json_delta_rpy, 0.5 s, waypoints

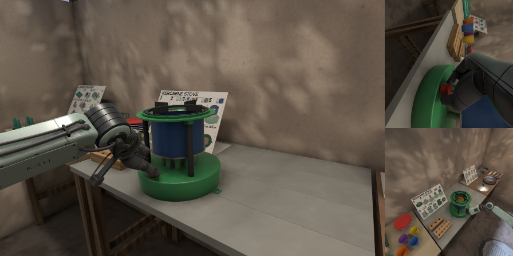R 620 51 83, 66 -16 -73, 24 97 1, 13, tips 19 34 148, 21 77 149, 8 54 76, -14 52 67. Base. Camera 234 -412 357, 76 60 -25, 61 -79 -3

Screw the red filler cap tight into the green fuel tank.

{"arm": {"position": {"x": -0.2, "y": 1.7, "z": -2.2}, "rotation": {"roll": -0.1, "pitch": 0.1, "yaw": -20.2}, "grip": 0.00, "thumb": {"thumb_x": 4.0, "thumb_y": 14.0, "thumb_z": -3.3}, "index": {"index_x": 1.9, "index_y": -13.2, "index_z": -3.8}, "middle": {"middle_x": 0.0, "middle_y": -0.8, "middle_z": 0.1}, "ring": {"ring_x": 0.0, "ring_y": -0.9, "ring_z": 0.0}}, "base": {"forward": -0.1, "left": 0.0, "turn_left": 0.0}}
